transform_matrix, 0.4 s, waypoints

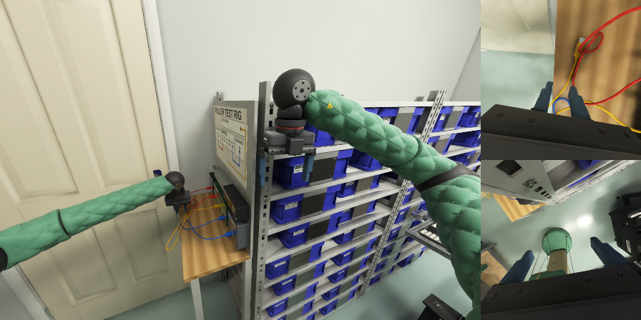R 509 -188 1268, 0 0 -100, 0 -100 0, 110. L 881 174 929, 29 2 -96, 6 -100 0, 32. Camera 155 -15 1456, 93 -15 -34, -16 -99 0
right matrix: 1.000 0.000 -0.001 0.509 0.000 -1.000 -0.001 -0.188 -0.001 0.001 -1.000 1.268; gripper: 0.110
left matrix: 0.956 0.057 0.287 0.881 0.054 -0.998 0.018 0.174 0.288 -0.001 -0.958 0.929; gripper: 0.032

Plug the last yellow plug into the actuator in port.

right matrix: 1.000 0.001 -0.001 0.510 0.001 -1.000 -0.001 -0.188 -0.001 0.001 -1.000 1.268
left matrix: 0.958 0.054 0.281 0.887 0.052 -0.999 0.015 0.170 0.281 0.000 -0.960 0.897
